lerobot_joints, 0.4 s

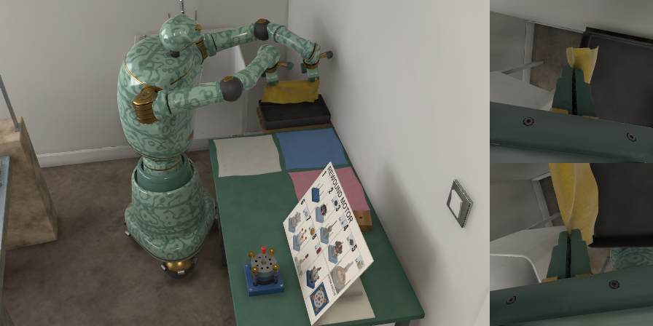R joints 116 -17 -91 64 -94 75 -143, 464 255 150, -2 46 -89, 37 -82 -44, 2. L joints 118 34 -101 73 130 -136 107, 626 333 149, -1 46 -89, 36 -83 -43, 2. Torso joints 199. Base. Camera 953 -1691 1335, -24 74 -63, 96 29 -2
{"right_j1.pos": 115.6, "right_j2.pos": -17.3, "right_j3.pos": -91.4, "right_j4.pos": 64.1, "right_j5.pos": -93.9, "right_j6.pos": 74.8, "right_j7.pos": -143.0, "right_grip.pos": 2, "left_j1.pos": 117.6, "left_j2.pos": 33.8, "left_j3.pos": -100.6, "left_j4.pos": 72.8, "left_j5.pos": 130.0, "left_j6.pos": -135.6, "left_j7.pos": 106.7, "left_grip.pos": 2, "t1.pos": 198.7, "forward.pos": 0.0, "left.pos": 0.0, "turn_left.pos": 0.0}

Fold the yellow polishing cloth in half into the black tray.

{"right_j1.pos": 115.6, "right_j2.pos": -17.3, "right_j3.pos": -91.4, "right_j4.pos": 64.2, "right_j5.pos": -93.9, "right_j6.pos": 74.7, "right_j7.pos": -143.0, "right_grip.pos": 1, "left_j1.pos": 117.6, "left_j2.pos": 33.8, "left_j3.pos": -100.7, "left_j4.pos": 72.7, "left_j5.pos": 130.0, "left_j6.pos": -135.7, "left_j7.pos": 106.7, "left_grip.pos": 1, "t1.pos": 198.7, "forward.pos": 0.0, "left.pos": 0.0, "turn_left.pos": 0.0}
